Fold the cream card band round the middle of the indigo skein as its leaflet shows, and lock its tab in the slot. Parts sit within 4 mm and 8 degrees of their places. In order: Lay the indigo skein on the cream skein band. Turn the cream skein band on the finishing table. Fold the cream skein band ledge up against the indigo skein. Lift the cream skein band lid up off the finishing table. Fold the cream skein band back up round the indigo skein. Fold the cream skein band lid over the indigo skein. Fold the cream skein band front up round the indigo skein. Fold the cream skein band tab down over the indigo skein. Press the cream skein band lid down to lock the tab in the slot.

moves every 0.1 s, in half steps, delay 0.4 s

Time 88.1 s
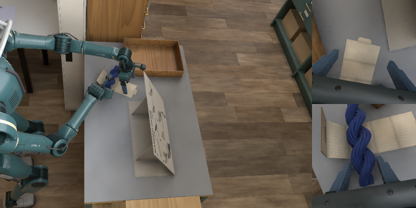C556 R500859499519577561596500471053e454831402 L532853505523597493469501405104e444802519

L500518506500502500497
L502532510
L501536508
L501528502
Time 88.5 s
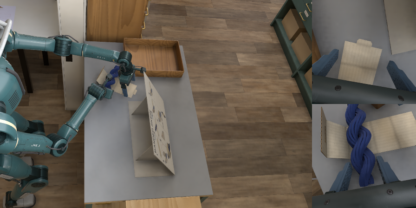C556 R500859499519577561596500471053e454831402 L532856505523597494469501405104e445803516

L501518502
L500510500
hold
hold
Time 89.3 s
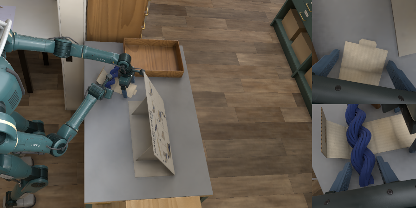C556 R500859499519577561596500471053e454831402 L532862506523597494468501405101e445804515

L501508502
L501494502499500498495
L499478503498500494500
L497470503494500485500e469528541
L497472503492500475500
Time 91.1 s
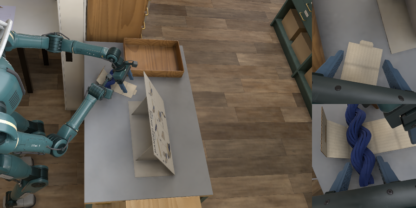C556 R500859499519577561596500471053e454832402 L531854507545588485467501405084e432814529

L499502498502500506500
L498504496505502513504
L503512497506502519500
L507522497506500521500
L509530496507500523500
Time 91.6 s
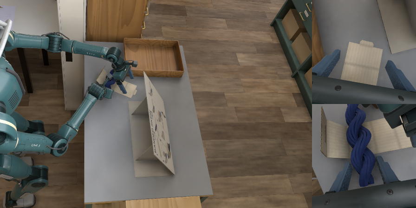C556 R500859499518577561596500471053e454831402 L531854507545588486467501405102e432814529

L507532497509500522500
L504530498507500517500
L502528499
hold
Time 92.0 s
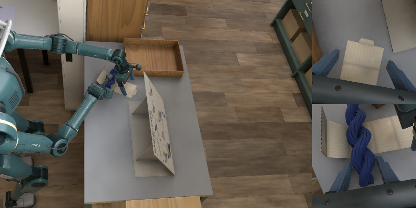C556 R500859499518577561596500471053e454831402 L531857506533594490467501406101e438810524

L500512500
hold
L500512500500500500484
hold
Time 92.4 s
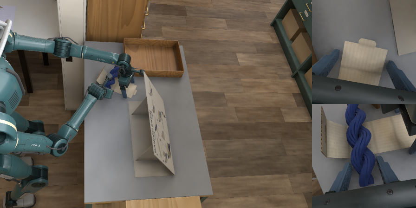C556 R500859499518577561596500471053e454831402 L532862506524597493466501406101e444805515

hold
hold
hold
L501512502500498500495
L501502502
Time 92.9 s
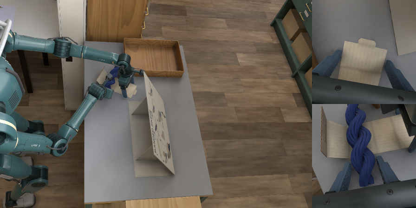C556 R500859499518577561596500471053e454831402 L532862506524597493466501406090e444805515

L499486503499498498500
L499474503496500491500
L497470503492500480500
L495476504491500471500
L493478505490500470500
L493480503489500472500
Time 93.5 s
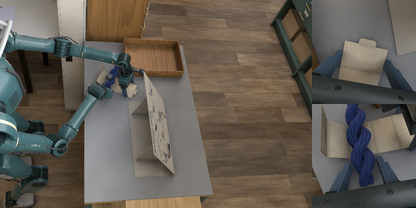C556 R500859499518577561596500471053e454831402 L532860506525597493467501406089e444805516

L497488503493500483500
hold
hold
hold
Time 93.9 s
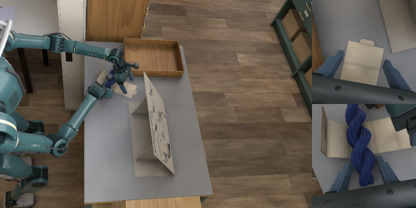C556 R500859499518577561596500471053e454831402 L531855506543589486467502406084e435812527

R500500500500500500500
hold
hold
hold
hold
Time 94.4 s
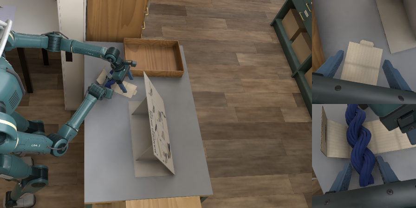C556 R500859499518577561596500471053e454831402 L530854507548587485467501406084e431814530

R500506500498500501500 L500500500500500500519
R499512498
R501512497498502501500 L499500498502500504500
L499502498503502507500
L501502497505502511500
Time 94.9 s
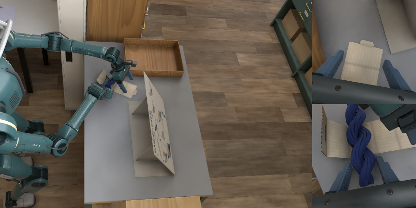C556 R500859499518577561596500471053e455831402 L531854507547587485467501406084e431814530

L501504497503502514500
L505512496504502516500
L507524497506500521500
L510530498510500524497
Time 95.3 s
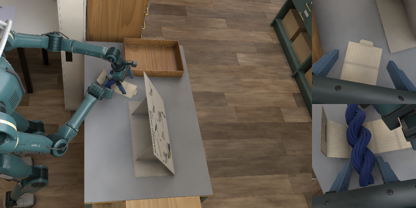C556 R500859499519577561596500471053e454831402 L530854506545588485466502406103e432813529

L507530497509500522500
L504530498506500515500
L503528501
L501520502
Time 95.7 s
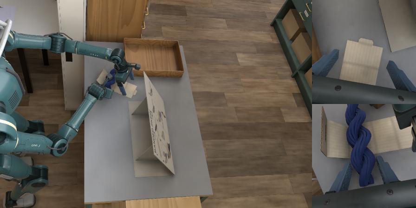C556 R500859499519577561596500471053e454831402 L531856506534593488465501406103e438809524

hold
L500510500501500502500
L500510500501500502485
hold
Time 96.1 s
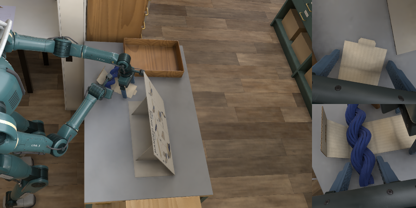C556 R500859499519577561596500470053e454831402 L532862505524597492465501406100e444805515

hold
hold
R501512497
hold
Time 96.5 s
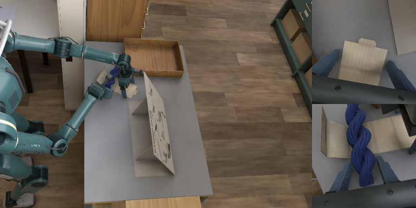C556 R500859499519577561596500470053e454831402 L532862505523597493465501406099e445804515

L501500502499498498500
L501484502498498496500
L499472503496500491500
L497470503492500480500
L495474504489500472500
L493476505490500470500
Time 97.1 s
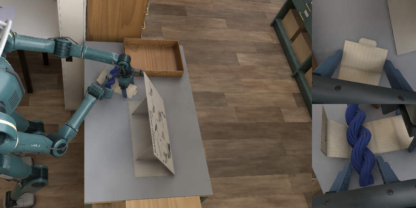C556 R500859499519577561596500470053e454832402 L532862505524597493465501406089e444805515

L493478503490500470500
L493484503490500476500
hold
L500500500498500496500
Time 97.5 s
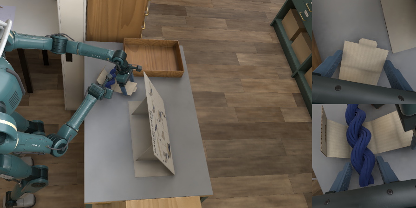C556 R500859499519577561596500471053e454832402 L531857506536593488466501406085e438809525

L502502499
hold
R500500500500500500500
hold
